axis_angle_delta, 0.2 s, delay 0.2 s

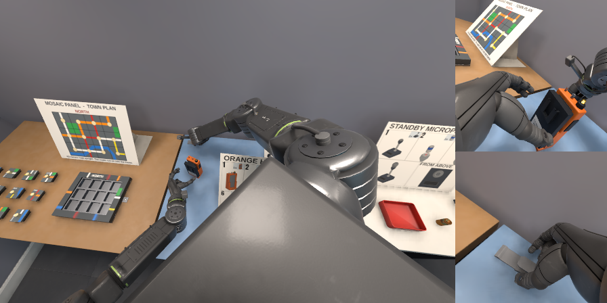R 603 -309 20, 15 14 -98, 67 -74 0, 24, tips 13 14 105, 13 64 106, 5 37 62, -8 34 55, -18 33 50. L 440 -133 93, 27 -86 -43, -96 -29 -1, 70, tips 13 2 105, 20 -80 106, 5 -81 105, -9 -34 56, -18 -33 50. Base. Head -45 57. Camera 103 -51 738, 38 -39 -84, -71 -70 0

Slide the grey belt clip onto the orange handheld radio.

right position: -0.3 0.0 -0.4; rotation: 0.03 0.04 -1.00 2.3; gripper: 2.4; thumb: 0.0 0.0 0.0; index: 0.0 -0.1 0.0; middle: 0.0 0.0 0.0; ring: 0.0 0.0 0.0; little: 0.0 0.0 0.0
left position: 0.0 0.0 0.0; gripper: 7.0; thumb: 0.0 0.0 0.0; index: 0.0 -0.1 0.0; middle: 0.0 0.0 0.0; ring: 0.0 0.0 -0.1; little: 0.0 0.0 0.0
base: 0.0 0.0 0.0
head: 0.2 -0.1
